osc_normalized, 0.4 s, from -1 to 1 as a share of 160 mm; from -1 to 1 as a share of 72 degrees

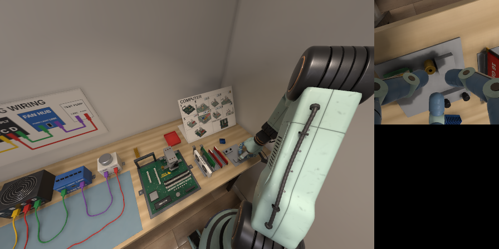R 237 -296 58, 17 17 -97, 69 69 24, 22, tips 0 -19 146, 17 9 147, -16 9 147. Base. Camera 43 172 697, 63 -33 -70, -47 -88 0

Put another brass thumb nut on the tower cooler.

[-0.007, -0.010, -0.118, -0.005, 0.003, 0.000, 0.70, 0.000, 0.000, 0.000, 0.000, 0.000, 0.000, 0.000, 0.000, 0.000, 0.000, 0.000, 0.000]
